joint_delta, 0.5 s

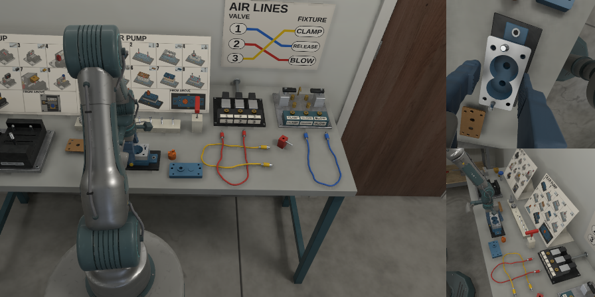R joints -23 31 121 0 28 -84, 451 176 905, 0 0 -100, -95 -30 0, 66. Torso joints 214. Camera -329 -312 1928, 66 14 -73, 27 -96 6

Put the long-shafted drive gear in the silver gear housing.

R499456494500550500460
